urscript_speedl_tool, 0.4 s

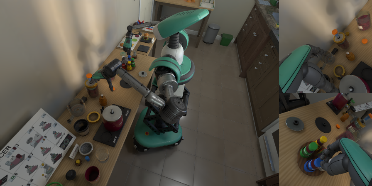R -52 875 1284, 0 100 0, -14 0 -99, 0, tips 15 40 123, 23 55 125, 6 55 124, -10 41 65, -21 39 59. L -165 641 623, 0 100 0, 79 0 -62, 96, tips 15 12 123, 21 -106 124, 4 -106 125, -13 -107 122, -28 -104 102. Base. Camera 996, 4 75 66, 100 -6 0

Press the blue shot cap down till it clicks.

speedl(in_tool([0.001, -0.002, 0.026, -0.07, 0.01, 0.00]), a=5) # right
rq_move(243) # right
set_thumb([-0.004, -0.019, 0.008]) # right
set_index([0.003, 0.012, 0.004]) # right
set_middle([0.000, 0.012, 0.004]) # right
set_ring([0.000, 0.001, 0.003]) # right
set_little([-0.001, 0.000, 0.005]) # right
speedl(in_tool([0.000, 0.000, 0.000, 0.00, 0.00, 0.00]), a=5) # left
rq_move(0) # left
set_thumb([0.000, 0.000, 0.000]) # left
set_index([0.000, 0.000, 0.000]) # left
set_middle([0.000, 0.000, 0.000]) # left
set_ring([0.000, 0.000, 0.000]) # left
set_little([0.000, 0.000, 0.000]) # left
set_base([0.000, 0.000, 0.000])
